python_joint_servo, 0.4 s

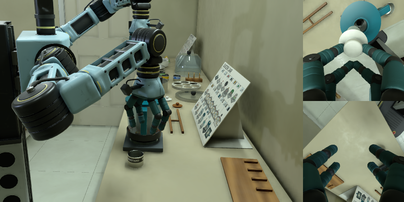R joints 121 106 -98 133 -80 112 90, 290 -395 215, 0 0 -100, -50 86 0, 54, tips 19 -35 131, 19 35 131, -19 35 131, -19 -35 131. L joints 126 7 -90 84 -56 98 -61, 378 -48 343, 1 1 -100, -76 -65 -2, 25, tips 19 20 130, 19 -22 131, -19 -5 131, -19 5 131. Torso joints 678. Base. Camera 46 -1102 521, 32 90 -31, 94 -33 2
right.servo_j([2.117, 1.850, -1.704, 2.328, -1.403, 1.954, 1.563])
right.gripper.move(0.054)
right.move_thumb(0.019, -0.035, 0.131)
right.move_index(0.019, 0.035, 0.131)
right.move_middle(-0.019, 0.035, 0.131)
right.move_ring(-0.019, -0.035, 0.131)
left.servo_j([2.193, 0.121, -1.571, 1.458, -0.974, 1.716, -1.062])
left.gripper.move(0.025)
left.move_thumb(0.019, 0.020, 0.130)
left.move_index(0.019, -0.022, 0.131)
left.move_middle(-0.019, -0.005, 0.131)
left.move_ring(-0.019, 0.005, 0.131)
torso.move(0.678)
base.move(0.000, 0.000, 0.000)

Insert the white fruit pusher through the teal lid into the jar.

right.servo_j([2.117, 1.850, -1.704, 2.329, -1.402, 1.954, 1.564])
right.move_thumb(0.018, -0.036, 0.131)
left.servo_j([2.170, 0.049, -1.574, 1.441, -0.991, 1.667, -1.021])
left.gripper.move(0.011)
left.move_thumb(0.019, 0.006, 0.126)
left.move_index(0.019, -0.001, 0.122)
left.move_middle(-0.019, 0.017, 0.118)
left.move_ring(-0.019, -0.017, 0.118)
